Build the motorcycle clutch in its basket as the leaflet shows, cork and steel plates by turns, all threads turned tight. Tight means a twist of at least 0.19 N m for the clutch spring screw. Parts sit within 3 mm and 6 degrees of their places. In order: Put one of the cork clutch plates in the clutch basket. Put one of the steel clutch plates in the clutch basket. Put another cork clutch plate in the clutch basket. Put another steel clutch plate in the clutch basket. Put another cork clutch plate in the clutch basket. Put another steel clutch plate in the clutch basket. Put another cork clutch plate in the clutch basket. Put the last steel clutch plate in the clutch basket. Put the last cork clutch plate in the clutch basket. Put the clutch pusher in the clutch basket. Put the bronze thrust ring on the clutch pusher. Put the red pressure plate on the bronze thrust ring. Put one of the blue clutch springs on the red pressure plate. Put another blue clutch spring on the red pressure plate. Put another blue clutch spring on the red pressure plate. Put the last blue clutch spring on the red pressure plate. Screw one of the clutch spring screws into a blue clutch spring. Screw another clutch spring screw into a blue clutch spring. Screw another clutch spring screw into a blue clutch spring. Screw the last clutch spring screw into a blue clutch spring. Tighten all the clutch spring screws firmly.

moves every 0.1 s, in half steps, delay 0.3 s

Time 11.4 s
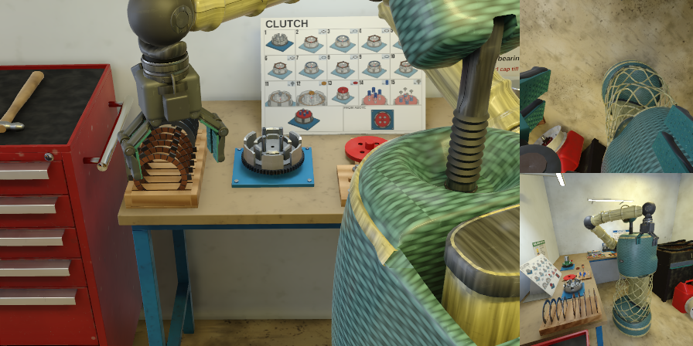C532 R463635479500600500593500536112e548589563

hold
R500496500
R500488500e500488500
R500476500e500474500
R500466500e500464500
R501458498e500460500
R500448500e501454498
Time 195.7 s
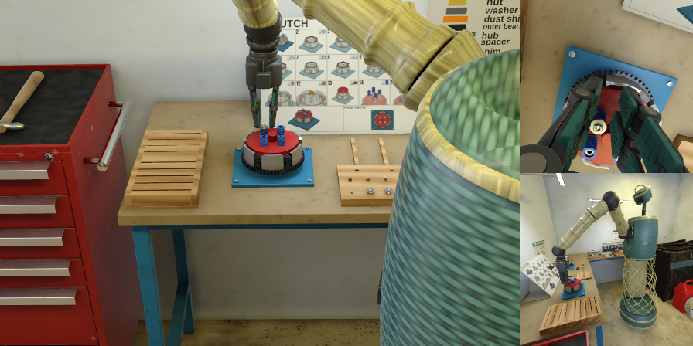C532 R496694629499600500600501500021e489562534

R492498442e490480467
R493496445e488482466
R498498455
R502498467
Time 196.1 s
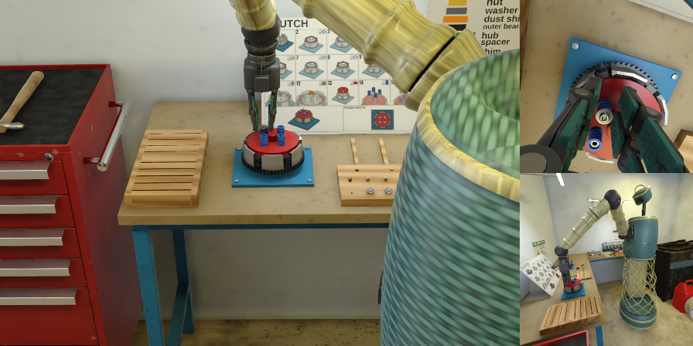C532 R495695623500600501600500500022e487559530

R502498482
R502498494
hold
hold
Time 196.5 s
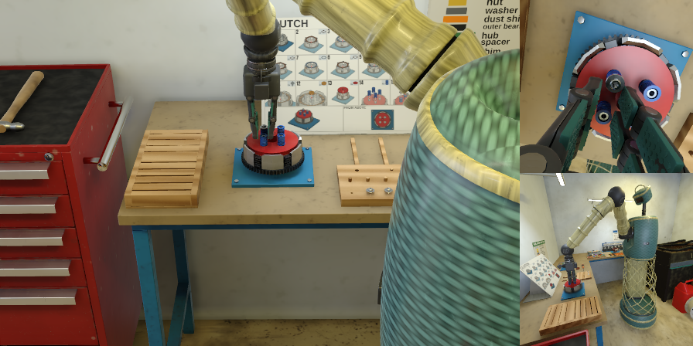C532 R495694614500600501600500500021e486556524

R501474498
R508452494
R535456478
R566474461500500500504e525458489
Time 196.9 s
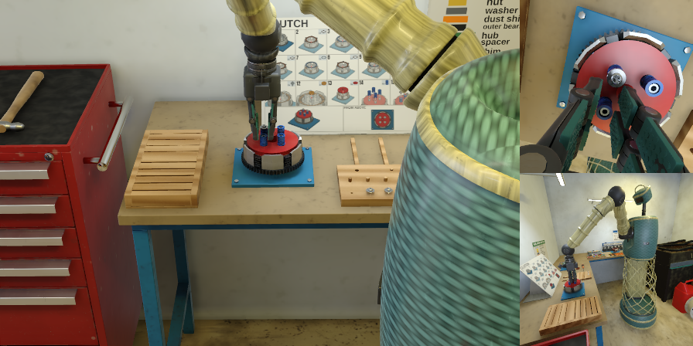C532 R495694613500600500600500500021e486555524

R581490453e530458497
R586500451e537458504
R589506449e542460512
R591506448e546464515
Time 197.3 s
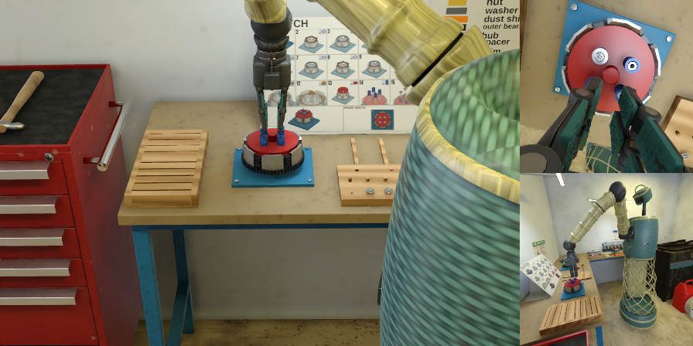C532 R500687610499600501600501500021e490547521

R589506447e549466518
R589510447e553468524
R587512449e559470530
R586516451e566472537
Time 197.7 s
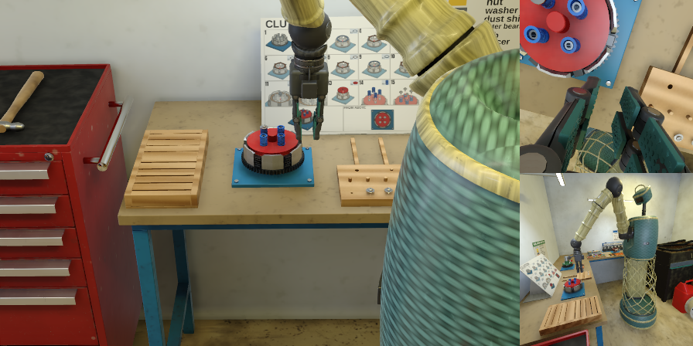C532 R522687598499600501600501500025e500537523

R582530451e574482550
R573544457
R552562471
R527572484
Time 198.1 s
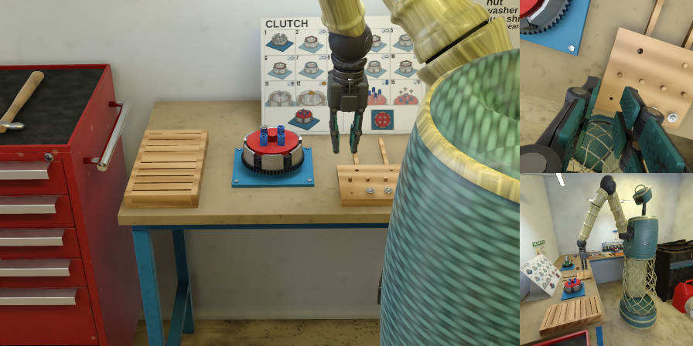C532 R542690587499600501600501500025e514529530

R509562492
R503544499
R501520498
R499504497500500500500
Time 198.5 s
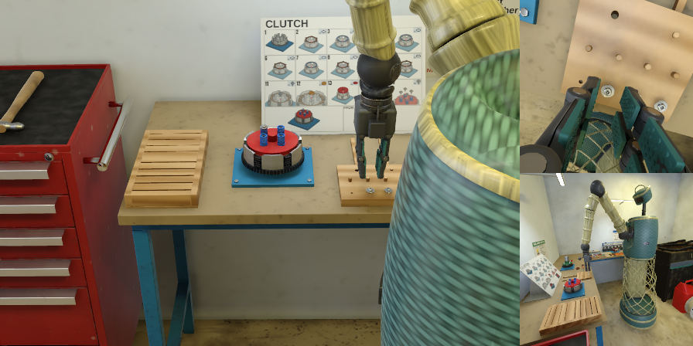C532 R553703580499600500600501500025e533531547

hold
hold
R500508500
R500516500
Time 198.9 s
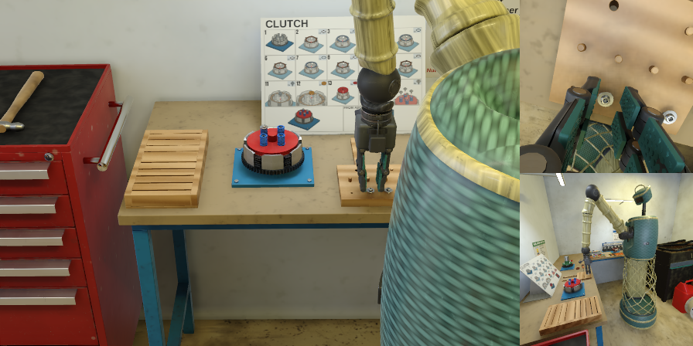C532 R554709580500600500600500500025e538535553

R500518500
R499516497
hold
hold
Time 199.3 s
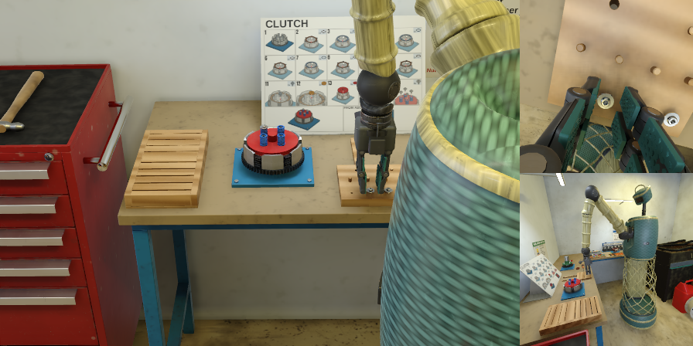C532 R554711580500600500600500500025e540536555

R501498498
R500500500500500500475
R500500500
hold
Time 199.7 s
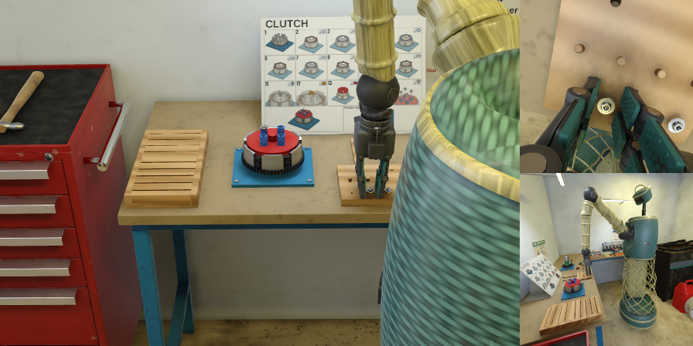C532 R553713580500600500600500500025e542538557

hold
R501494498
R501474498e466484470
R498448499e441470444
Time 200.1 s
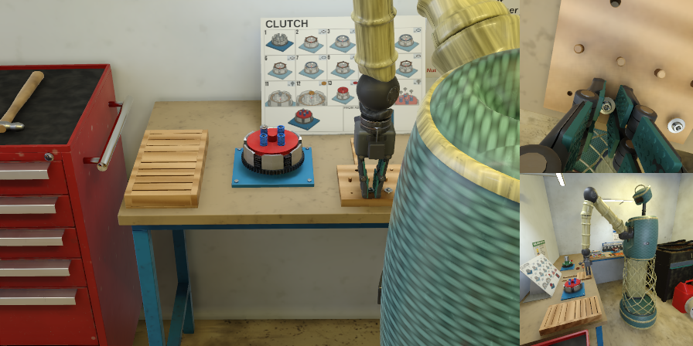C532 R553713580500600500600500500014e542538557

R487426506e421462421
R473416512e413464408
R461414521503500499500e408472402
R451418532e413482406
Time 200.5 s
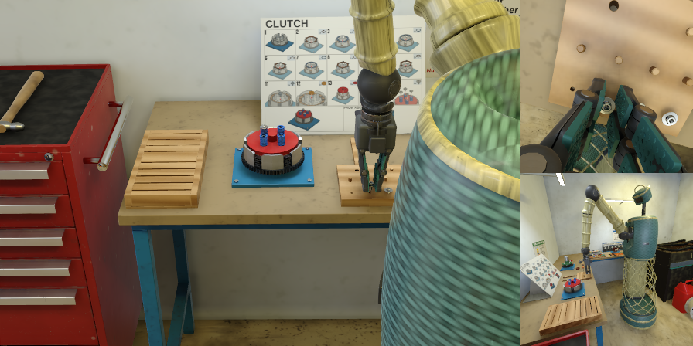C532 R554708580499600500600501500014e536534551

R437436542502500501500e418502422
R425456549
R417478554500500500500
R413494558e440542484
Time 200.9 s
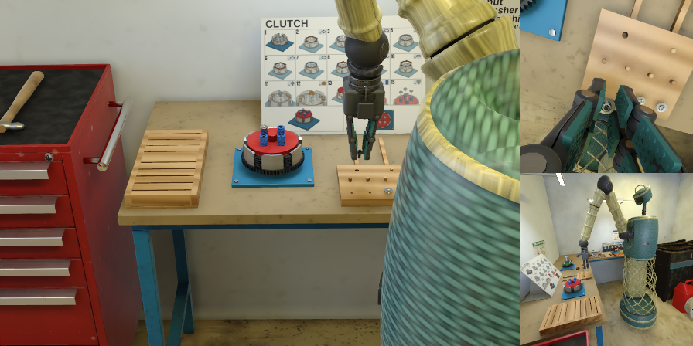C532 R547691584500600501600500500014e517527531

R411500557e446546492
R412500555497500501500e454544497
R420500551e463542503
R430502546
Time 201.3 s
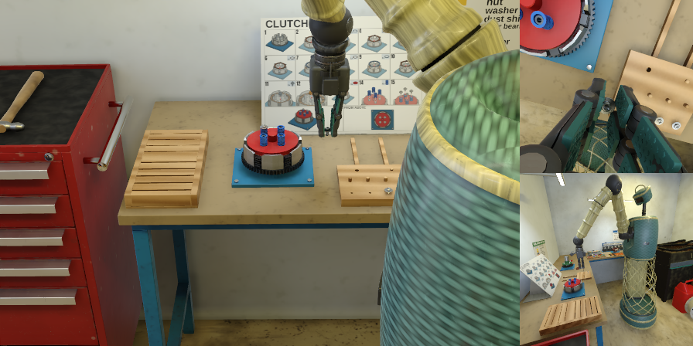C532 R528683597500600501600500499014e502534522

R448512535
R468524521
R486532510
R497532503
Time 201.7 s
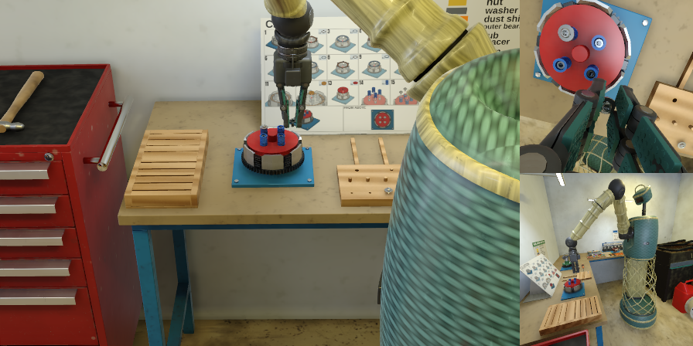C532 R510683608500600500600500499014e492544521

R501520498
hold
hold
hold
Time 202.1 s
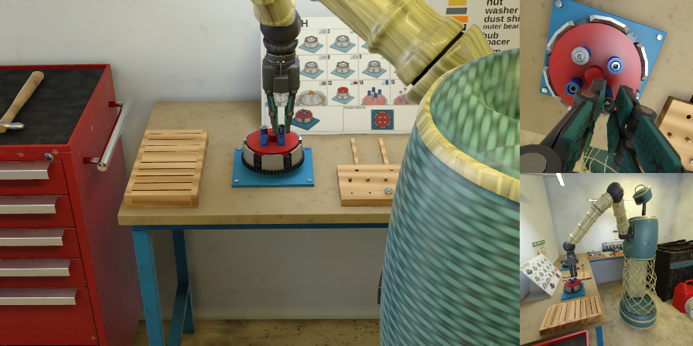C532 R505690611500600500600500499014e491549525

hold
R498500499498500499500
R499500497
R501502498
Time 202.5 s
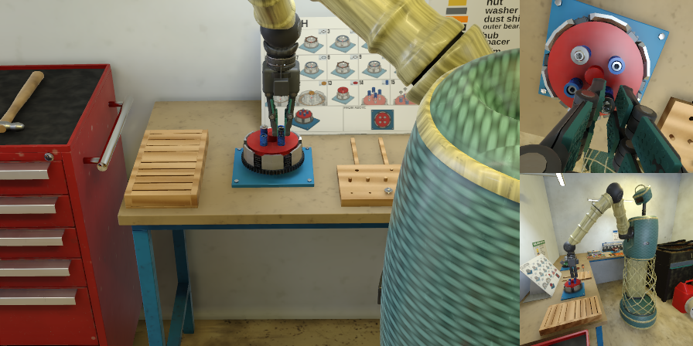C532 R505691611499600500600501499014e491549526

R501502498
R501504498e494506498
R501504498
R499504497
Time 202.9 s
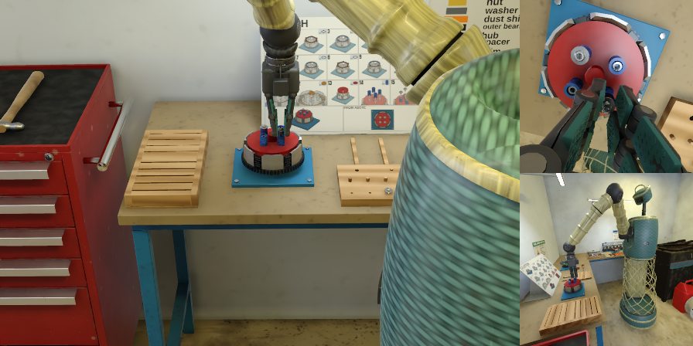C532 R505691611500600499600500499014e491550526

hold
hold
R500500500
hold
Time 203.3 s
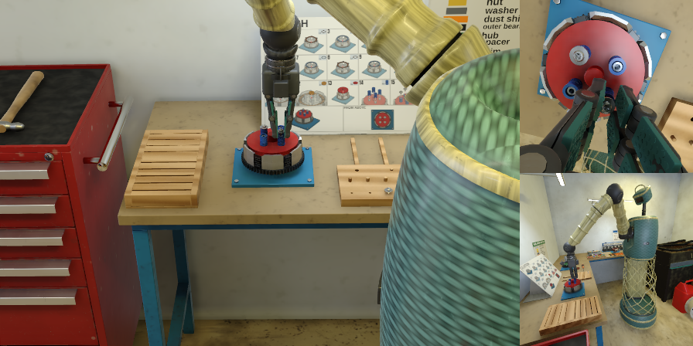C532 R505692611500600499600500499014e490551526

hold
R501500498
R501502498
R501504498
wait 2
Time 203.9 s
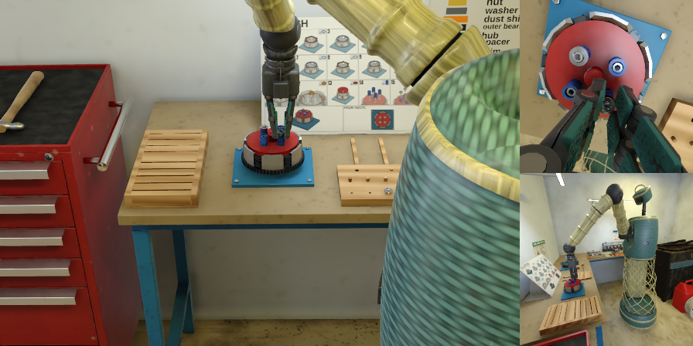C532 R505693611500600499600500499014e490551526

R500498500500500500510
R500498500500500500507
hold
hold
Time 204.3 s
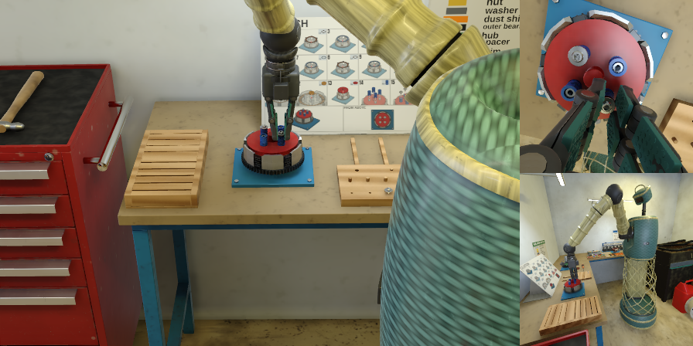C532 R505693611500600499600500499014e490551526

R499500497
R494502498
R491504495
R495502477
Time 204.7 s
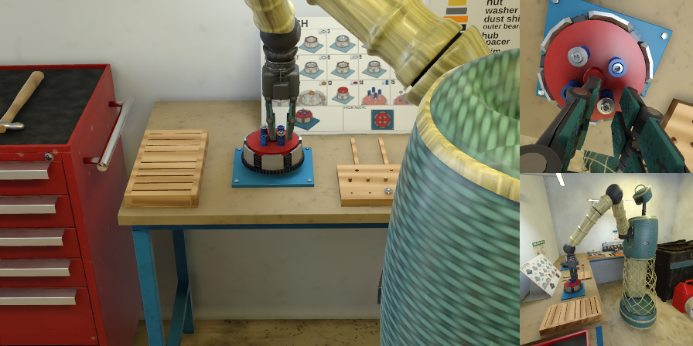C532 R505693611500600499600500499024e490551526

R497500459
R499500458
R503498472
R508498494
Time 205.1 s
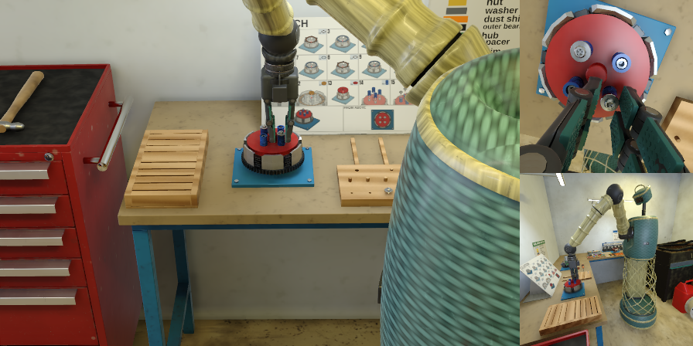C532 R505694608500600499600500499022e490551525

R512500515500500500500e503506509
R508502532e503514518
R506500544e502520526
R506500551e503522528
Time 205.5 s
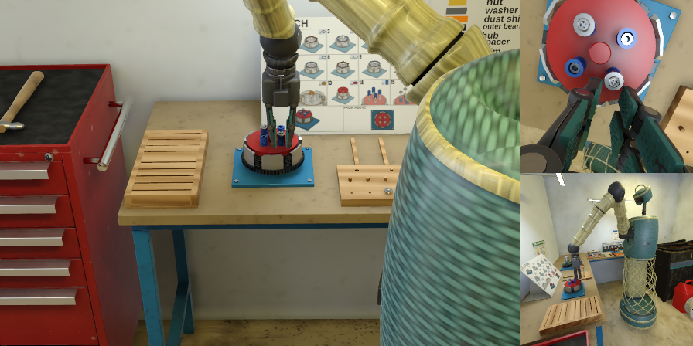C532 R505694604500600500600500499022e490548523

R504500550e504522527
R499500540e500520519
R496500524e497514509
R492498504e494506498
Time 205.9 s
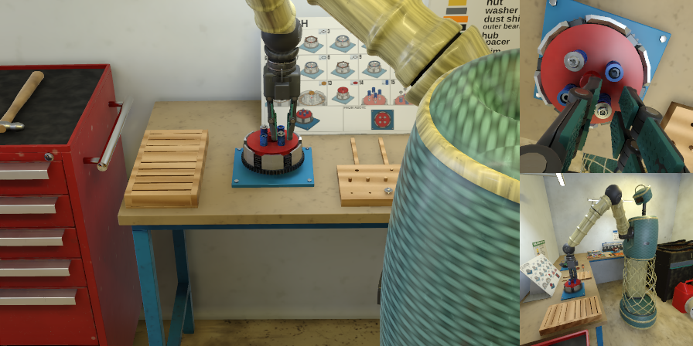C532 R506694614500600499600500500022e491552528

R489498484e494496487
R490498465e491488476
R495498452e492482472
R493498445e496478469
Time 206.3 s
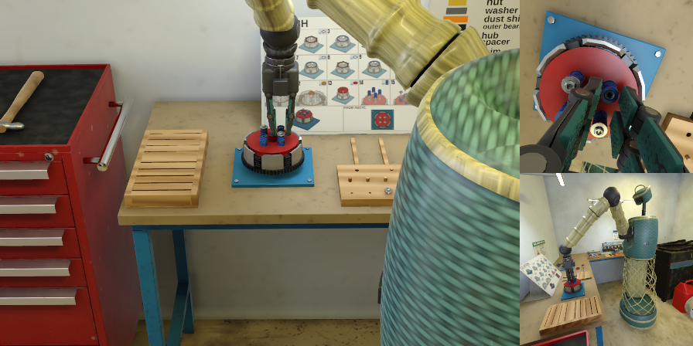C532 R505694618500600499600500499021e491555531

R494496448e497478472
R497496457e499482478
R501498471e502486488
R506500494e506494502
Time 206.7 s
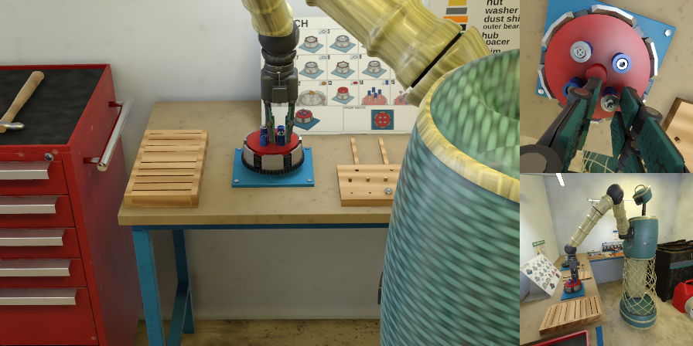C532 R505694608500600500600500499022e489551525

R514498515e508502515
R512500534e507510523
R506500544e506518527
R504500550e505522529
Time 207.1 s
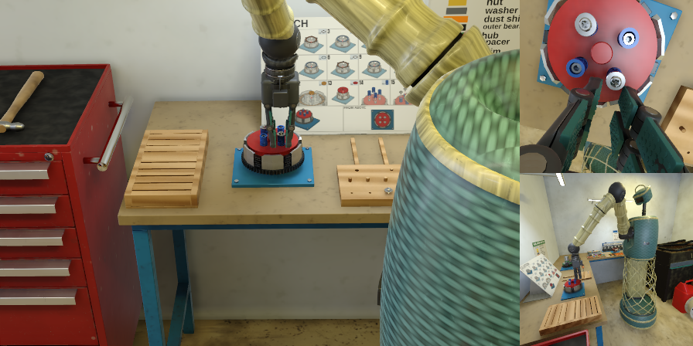C532 R505694604500600500600500500021e489549522

R504500550e502524526
R499500540
R496500524
R492498504
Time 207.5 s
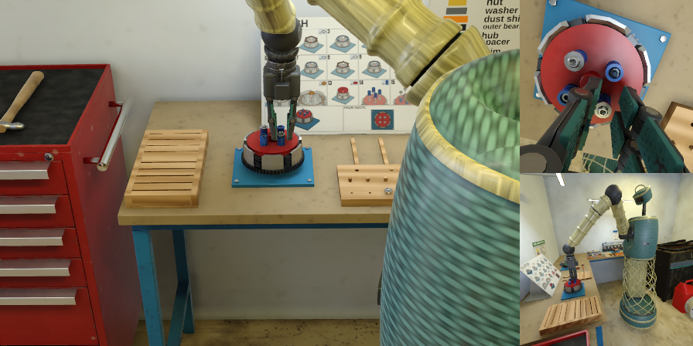C532 R506694612500600499600500500022e491552528

R489498484
R490498465
R495498452
R493498445e492478468
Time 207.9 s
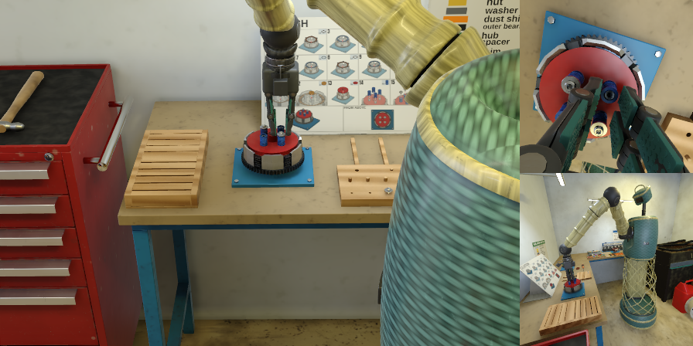C532 R505694618500600499600500499021e491555531

R494496448e494480468
R499496458e499482478
R504498470e502486488
R503498484e502492494
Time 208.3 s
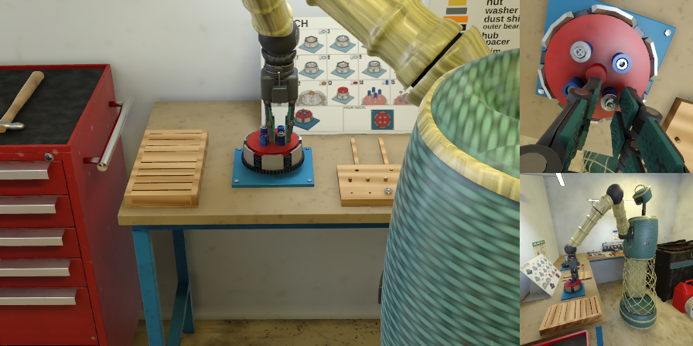C532 R505694608500600500600500499022e489551525

R504500495
hold
hold
R504498508
